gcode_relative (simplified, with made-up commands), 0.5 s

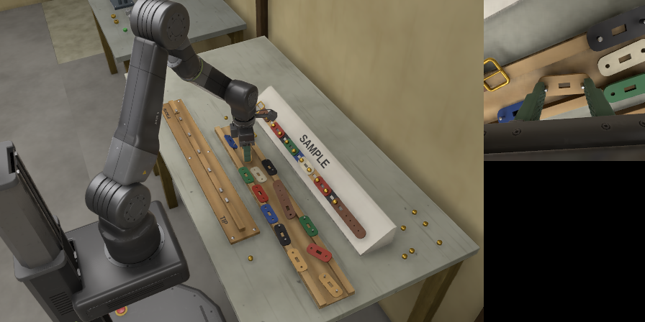R 481 180 36, 1 0 -100, -31 -95 0, 52. Base. Camera 83 -791 1020, 26 67 -70, 91 -41 -5

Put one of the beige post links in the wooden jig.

G91 G1 X-32.5 Y64.0 Z28.0 A0.0 B0.0 C4.3 S41.6
